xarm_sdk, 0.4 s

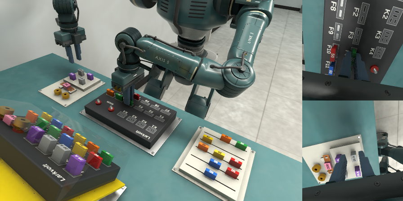R 349 -351 888, 0 0 -100, -100 0 0, 28. L 406 -20 859, 1 -1 -100, 100 0 1, 8. Base. Camera 815 303 1265, -68 -39 -61, -54 84 7
right.set_servo_cartesian([349.2, -351.3, 888.0, 179.8, -0.2, -90.1])
right.set_gripper_position(215)
left.set_servo_cartesian([406.3, -20.2, 859.0, 179.7, 0.4, 89.8])
left.set_gripper_position(60)
base.move(0.0, 0.0, 0.0)

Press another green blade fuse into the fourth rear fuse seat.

right.set_servo_cartesian([348.8, -351.1, 887.8, 179.8, -0.2, -90.1])
left.set_servo_cartesian([406.3, -20.3, 860.0, 180.0, 0.1, 89.8])
left.set_gripper_position(169)
